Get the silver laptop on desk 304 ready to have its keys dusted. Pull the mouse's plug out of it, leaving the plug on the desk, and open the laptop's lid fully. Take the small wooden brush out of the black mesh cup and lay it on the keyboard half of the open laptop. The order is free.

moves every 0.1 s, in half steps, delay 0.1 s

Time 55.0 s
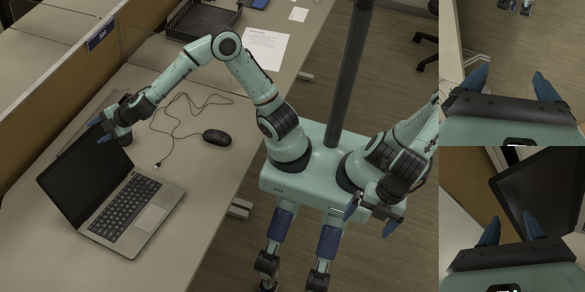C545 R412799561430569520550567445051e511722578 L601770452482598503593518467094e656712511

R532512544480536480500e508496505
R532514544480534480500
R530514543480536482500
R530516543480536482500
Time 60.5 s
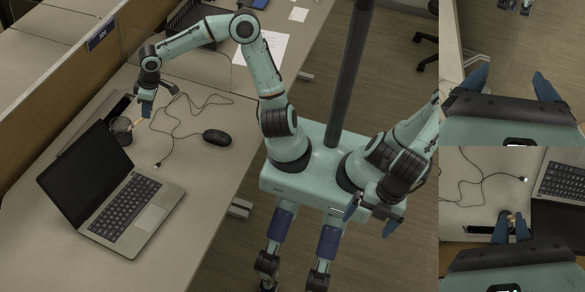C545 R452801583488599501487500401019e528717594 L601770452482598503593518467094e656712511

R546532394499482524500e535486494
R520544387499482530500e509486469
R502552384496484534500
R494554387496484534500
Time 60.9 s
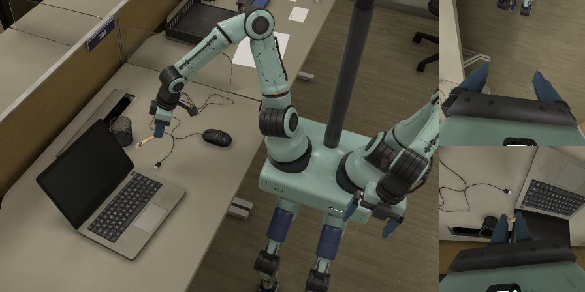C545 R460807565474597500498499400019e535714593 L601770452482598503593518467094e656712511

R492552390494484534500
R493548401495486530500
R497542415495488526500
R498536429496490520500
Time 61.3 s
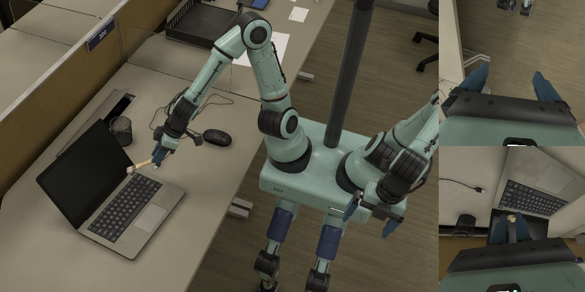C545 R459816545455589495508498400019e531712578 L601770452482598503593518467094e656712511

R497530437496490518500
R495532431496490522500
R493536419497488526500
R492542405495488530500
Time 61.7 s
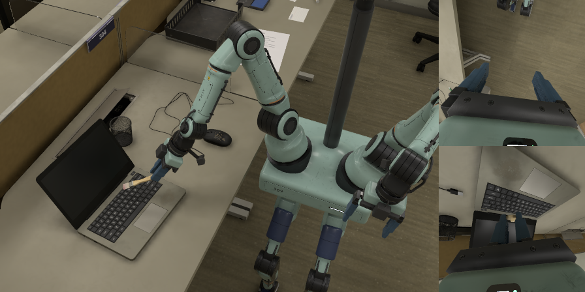C545 R459823533445583490514498401019e524714568 L601770452482598503593518467094e656712511

R491546394495486532500
R493550393493486531500
R496550407495486528500e441562411
R499548432496490522500
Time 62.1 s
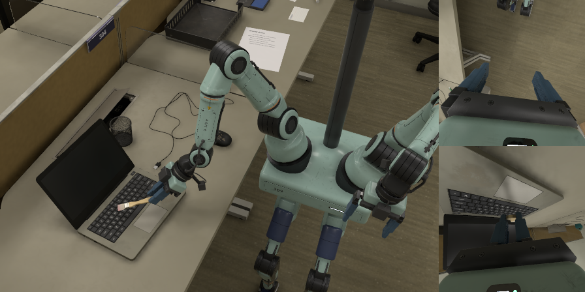C545 R457832514431570482524499403019e511724548 L601770452482598503593518467094e656712511

R500544464
R500538484
R498530498
R500520500
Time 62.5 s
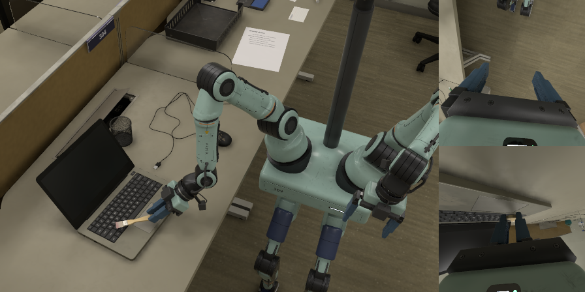C545 R457840507427565479527500404019e506730542 L601770452482598503593518467094e656712511

R500510500
R500504500500500500515
hold
hold
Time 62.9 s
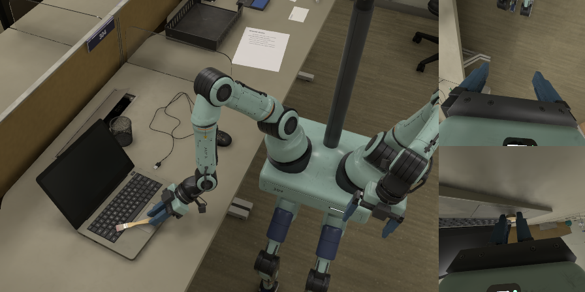C545 R457842507427565479527500404034e505732540 L601770452482598503593518467094e656712511

hold
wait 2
R502488500500500500507
R506470501500500500540
R510442503500500500540
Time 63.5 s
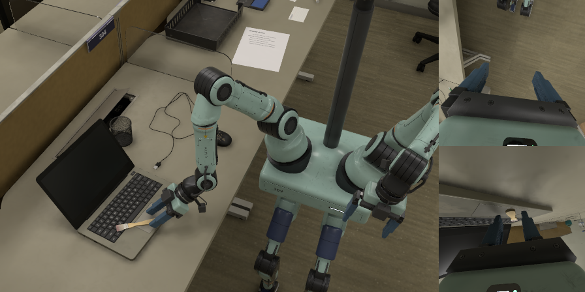C545 R458840507427565479527500404071e506731541 L601770452482598503593518467094e656712511

R512420503500500500523
R510404503
R510404503
R508422503
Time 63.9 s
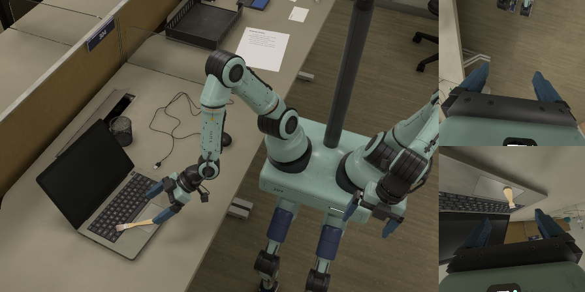C545 R459827507427565479527500404094e512723549 L601770452482598503593518467094e656712511

R504444500
R502470500
hold
hold
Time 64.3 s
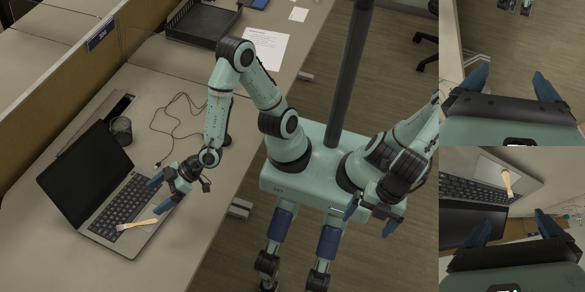C545 R460817508427565479527500404094e519717558 L601770452482598503593518467094e656712511

hold
hold
hold
hold
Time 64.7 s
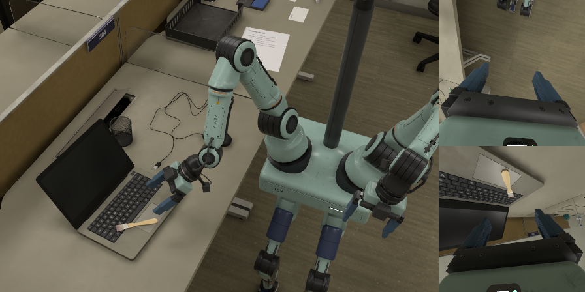C545 R460817508427565479527500404094e519717558 L601770452482598503593518467094e656712511

hold
hold
hold
hold
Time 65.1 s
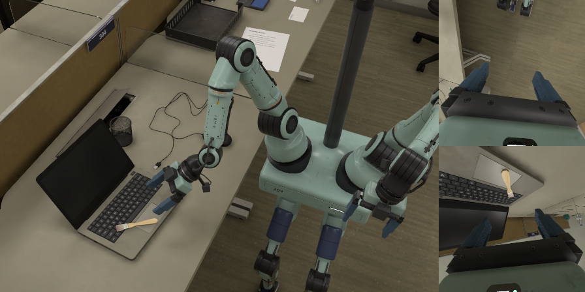C545 R460817508427565479527500404094e519717558 L601770452482598503593518467094e656712511

done
